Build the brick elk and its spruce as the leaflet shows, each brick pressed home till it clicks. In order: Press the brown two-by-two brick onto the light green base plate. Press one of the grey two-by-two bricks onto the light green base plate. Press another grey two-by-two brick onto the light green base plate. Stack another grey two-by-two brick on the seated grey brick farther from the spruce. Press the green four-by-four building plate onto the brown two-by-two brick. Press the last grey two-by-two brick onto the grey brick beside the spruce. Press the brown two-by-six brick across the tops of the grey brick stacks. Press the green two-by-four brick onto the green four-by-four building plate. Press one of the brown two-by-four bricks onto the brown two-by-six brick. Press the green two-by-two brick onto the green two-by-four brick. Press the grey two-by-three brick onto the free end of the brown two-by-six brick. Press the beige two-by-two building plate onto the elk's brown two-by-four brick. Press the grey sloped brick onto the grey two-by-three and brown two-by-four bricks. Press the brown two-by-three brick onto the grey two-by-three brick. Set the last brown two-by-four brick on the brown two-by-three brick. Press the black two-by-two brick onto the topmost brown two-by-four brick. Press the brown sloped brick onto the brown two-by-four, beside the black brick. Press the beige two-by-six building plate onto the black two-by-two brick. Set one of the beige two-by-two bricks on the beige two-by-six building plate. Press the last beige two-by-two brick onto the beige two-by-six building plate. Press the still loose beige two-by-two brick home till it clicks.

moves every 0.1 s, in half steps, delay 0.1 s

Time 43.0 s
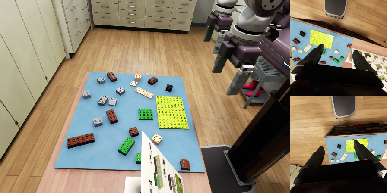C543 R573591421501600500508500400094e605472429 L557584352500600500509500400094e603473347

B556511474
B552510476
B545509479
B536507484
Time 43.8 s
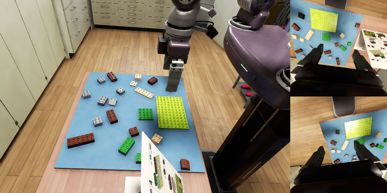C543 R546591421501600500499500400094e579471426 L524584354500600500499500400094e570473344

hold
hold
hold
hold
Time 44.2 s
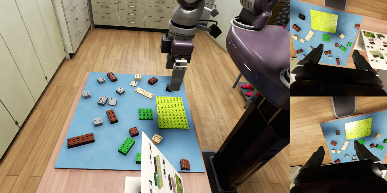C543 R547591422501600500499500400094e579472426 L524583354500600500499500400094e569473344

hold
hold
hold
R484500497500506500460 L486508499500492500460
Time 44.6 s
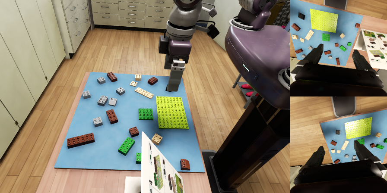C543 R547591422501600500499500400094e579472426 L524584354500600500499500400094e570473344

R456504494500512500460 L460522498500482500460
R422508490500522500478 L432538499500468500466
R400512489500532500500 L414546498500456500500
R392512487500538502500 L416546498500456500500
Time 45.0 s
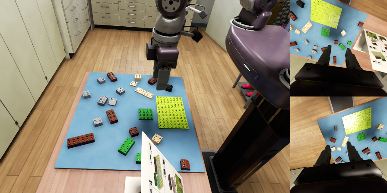C543 R531593420502600500483500402052e568477424 L511591354500600500522500402046e557482345

R392510487500542502500 L432538499500464502500
R396510487502542502500 L458522498500476502500
R396508487502542504500 L480510499500488502500
R396508487500542504500 L492502500
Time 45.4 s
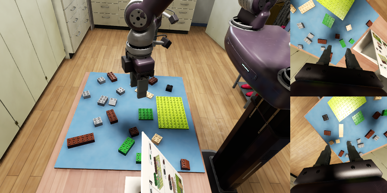C543 R507596417502600500453501412052e555487422 L500597354501600500540500409046e549490345

R396510489500540504500
R406510490500532504500 L502498500500500502500
R422508490500524504500
R448504494500516504500
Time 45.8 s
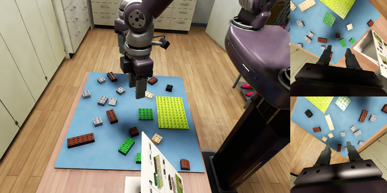C543 R489598415501600500434501425052e545497421 L500598353500600500541500409046e549490345

R474500497500508502500
R492498500 L504498500
hold
R502500500500500502500
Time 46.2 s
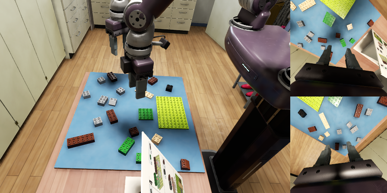C543 R483598414500600500430500429052e541503421 L500598353500600500541500409046e549490345

hold
R502498500
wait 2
R504496500 L504496500
hold
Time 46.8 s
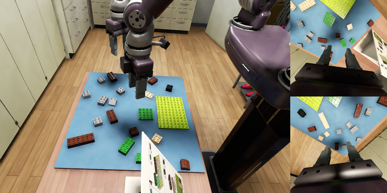C543 R483599414500600500430500429052e541503421 L500598353500600500541500409046e549490345

hold
L504498500
hold
R504498500
R504500500 L502502500
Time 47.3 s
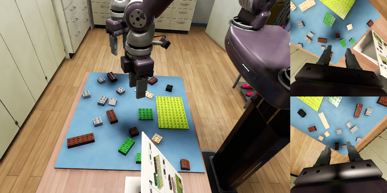C543 R483598414500600500430500429052e542502421 L500597354500600500541500409046e549490345

R502508500e498514500 L502510500e496514502
R502522500e498528500 L502522500e498526500
R502534500e498538500 L502532500e498538500
R502542500e496544500 L502542500e496544502
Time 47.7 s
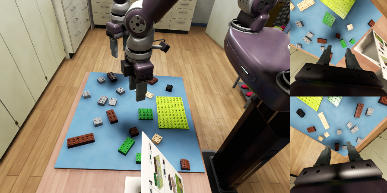C543 R483603414500600500430500429052e541507421 L500602354500600500541500409046e549495345

R502546500e496546500 L502546500e494546502
R504542500e496544500 L502542500e496544502
R504536500e498542500 L502536500e498540500
R502536500e498542500 L504536500e498540500
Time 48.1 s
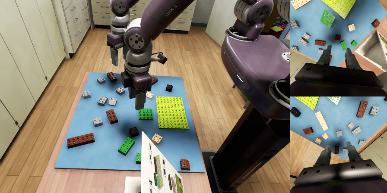C543 R483612414500600500430500429052e541514421 L500611354500600500541500409046e548502345

R502534500e498540500 L504534500e498540500
R502532500e498540500 L502532500e500538500
R502536500e498542500 L502536500e498540500
R504536500e498542500 L502536500e498540500
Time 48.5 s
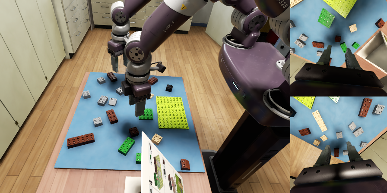C543 R483621414500600500430500429052e541525421 L500621354500600500541500409046e548512345

R504536500e498540500 L502536500e498540500
R502536500e498540500 L502536500e498540500
R502536500e498542500 L502534500e498540500
R502534500e498542500 L502536500e498540500
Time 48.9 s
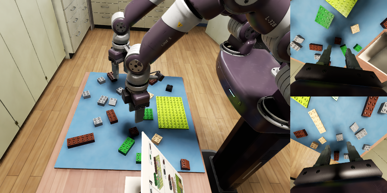C543 R483630414500600500430500429052e541533421 L500629354500600500541500409046e548521345

R502534500e498540500 L502536500e498540500
R502534500e498540500 L502534500e498538500
R502532500e498538500 L502532500e500536500
R502526500e500534500 L504526500e502534500
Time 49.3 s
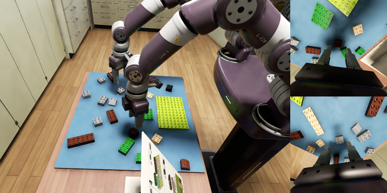C543 R483638414500600500430500429052e541541421 L500637354500600500541500409046e548529345

R504516500e502526500 L502514500e504524500
hold
hold
hold
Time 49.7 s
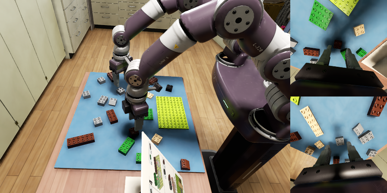C543 R483640414500600500430500429052e542544421 L500639354500600500541500409046e549531345

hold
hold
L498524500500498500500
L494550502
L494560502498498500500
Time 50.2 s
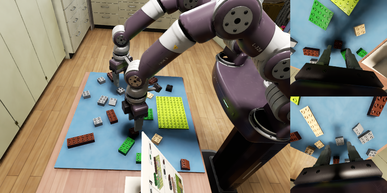C543 R483640414500600500430500429052e542544421 L499643354500600500541500409046e546535346

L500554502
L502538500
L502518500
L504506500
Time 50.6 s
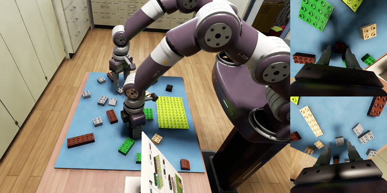C543 R483640414500600500430500429052e542544421 L499653354500600499542499409046e543541347

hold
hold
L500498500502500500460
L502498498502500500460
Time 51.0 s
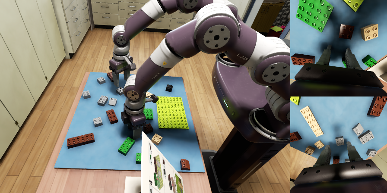C543 R483640414500600500430500429052e542544421 L499654354500600499542499409046e542541347

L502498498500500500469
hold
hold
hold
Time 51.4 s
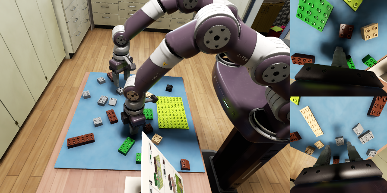C543 R483640414500600500430500429052e542544421 L499653354500600500542500409000e542541346

R498500500 L504484500
R496502500 L508468502500500500540
R498502500 L530460509500498500540
L553460517500496500540
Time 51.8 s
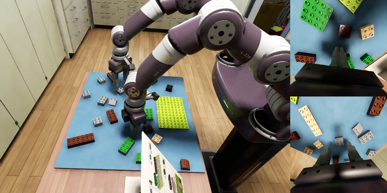C543 R482641414500600500430500429052e541545421 L501648355500600500543500409034e546536347

L561470519500494500512
L557480519
L537488512500498500500
L522494505500498498500
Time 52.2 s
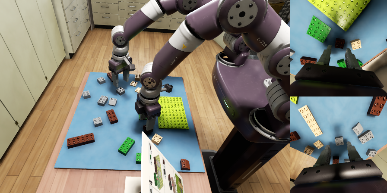C543 R482640414500600500430500429052e541545421 L512643358499600500545500411046e553529349

L510496502
R502498500
hold
hold
L502518500
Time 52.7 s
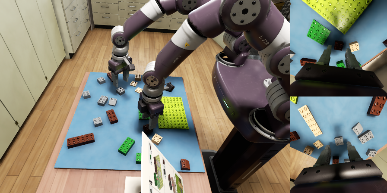C543 R482641414500600500430500429052e541545421 L513643359500600500546500411046e553528349

L502536500
L500540500
L500536500
L502526498
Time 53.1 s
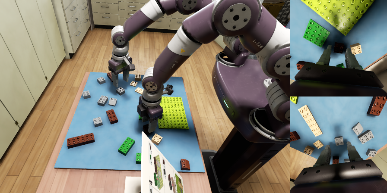C543 R482641414500600500430500429052e541545421 L513650359501600500546500411046e549534350

L504514498500500502500
L504504500
L502500500
hold
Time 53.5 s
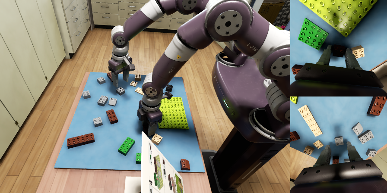C543 R482640414500600500430500429052e541545421 L513653359500600500546500411046e548535350

L500498500500500500460
L502498500500500500460
L502498500500500500463
hold
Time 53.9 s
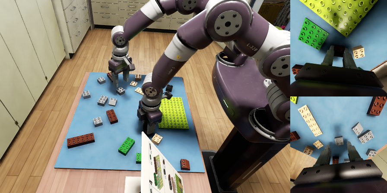C543 R482641414500600500430500429052e541545421 L513653359500600500546500411031e548535350

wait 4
L512482505500508500500
L526464511500518500500
L553460522500536500500
L577468534500550500500
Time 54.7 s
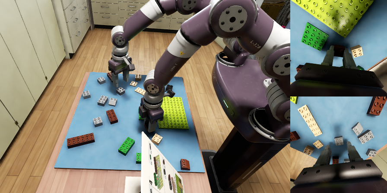C543 R482641414500600500430500429052e541545421 L517649360500600500536500407031e554529351

L580480536500550498500
L569490531500542498500
L543504520502528498500
L518514509502512498500
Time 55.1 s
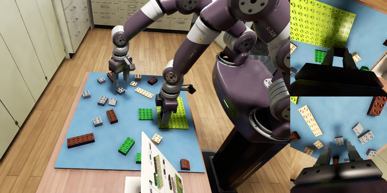C543 R483640414500600500430500429052e541545421 L532645367499600499503500400031e561525356

L506510500
hold
hold
hold
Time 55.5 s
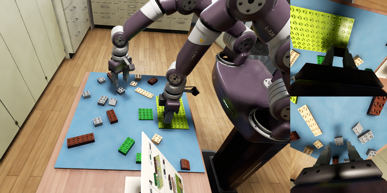C543 R482641414500600500430500429052e541545421 L533647368500600500500500400031e560526356

R500522498 L500510502
R498546498 L496520504
R498554498 L498516504500498500500
R500548500500498500500 L500508502
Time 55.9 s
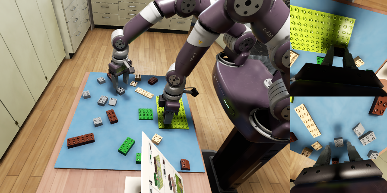C543 R482646414500600500430500429052e539549421 L533649368500600500500500400031e559527357

R504534500 L502504500
R504518500500500500460 L502504500
R502506498500500500460 L502510500
R502500498500500500460 L502516500
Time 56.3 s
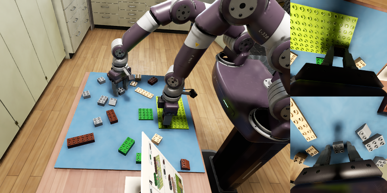C543 R482654414500600500430500428044e537554420 L532651369500600500501500400031e558529357

R502498500500500500490 L502520500
R500500500500500500490 L502516500
R500500500500500500490 L502510498
L502504498
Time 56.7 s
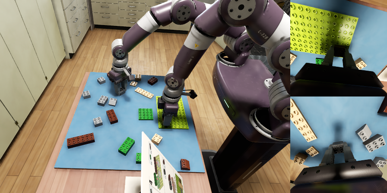C543 R482654414500600500430500428030e537554420 L532652369500600500501500400031e557530358

L502502498
hold
hold
hold
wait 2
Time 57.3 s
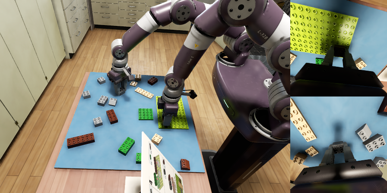C543 R482654414500600500430500428030e537554420 L532652368500600500501500400031e557529358

hold
hold
R502500498
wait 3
L504502500500500500510
hold
L502500500
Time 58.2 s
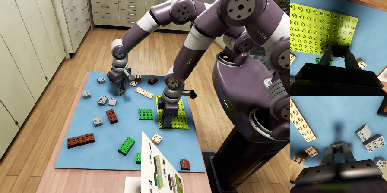C543 R482654414501600500430500428030e537554420 L533652369500600500501500400041e557530358

hold
L500486500500502500500
L498468500
R506492498500498502500 L474462499504512500511
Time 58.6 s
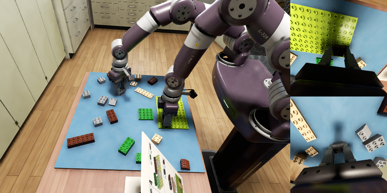C543 R482654414501600500430500428030e537554420 L532650369500600500500500400041e558529358

R516478495500496502500 L432468497510530502500
R541470486500488500500 L400478495512544507500
R575474475500478498500 L390488497514550509500
R600482469500470498500 L390492497514552511500
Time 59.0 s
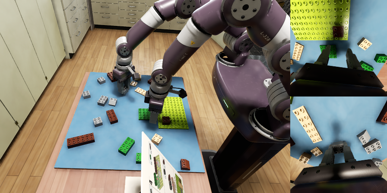C543 R488650412499600500436500424030e540548420 L516644368498600507476506403052e556528353

R610486467500466498500 L394494497513552515500
R610490467500464498500 L394494497513554519500
R608490467500464498500 L394494497511554519500
R608490465500462498500 L390494497511552521500
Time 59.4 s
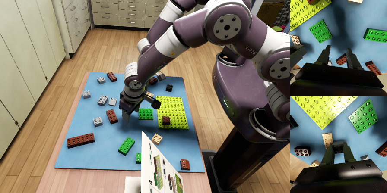C543 R514647404499600500460500408030e554532414 L489643367493598520435511425052e544539347

R608490465500462498500 L388494497509550522500
R608492467500464498500 L396494497507544522500
R608492467498466498500 L408496498507536518500
R602496469498470496500 L432496497505526514500
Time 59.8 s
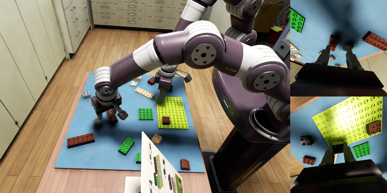C543 R537645397499600500486500401030e566525409 L466642367488595529413504452052e535554343

R589504474500476496500 L460498498502514510500
R563510481500482498500 L482500501500504506500
R533514490
R510512496 L500498502500500502500
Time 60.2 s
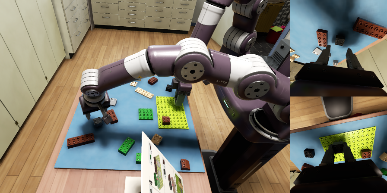C543 R550647392500600500499500400030e571523406 L461642366486594531409500458052e533560342

R502506500
hold
hold
L504498500
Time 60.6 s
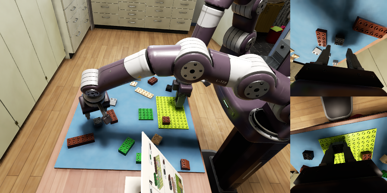C543 R550648392500600500499500400030e571524405 L460642366485594531409500458052e533560342

R502502502500498500500 L504508500
R498510504 L502526500
R496512504 L502538500500498500500
R498508502 L502540500
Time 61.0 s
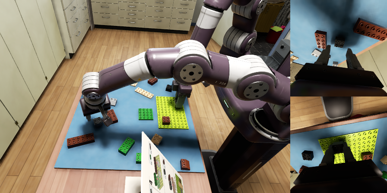C543 R550650393500600500500500400030e569526404 L461647366486594531410500457052e532563342

R502506502 L502530500
R504506500 L504520500
R502508500 L504510500500500500460
R502512500 L502504500500500500460
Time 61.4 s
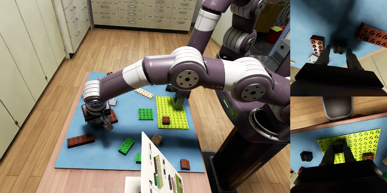C543 R550651393500600500500500400030e568527404 L461652366485594531410500457052e531566343

R502518500 L502500500500500500460
R502520500 L502500500500500500490
R502514500 L500500500500500500490
R502508500 L500500500500500500490
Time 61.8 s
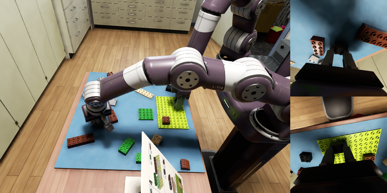C543 R550652393500600500500500400030e568527403 L461652366485594531410500457031e531567343

R502504502
R502502502
hold
hold
hold
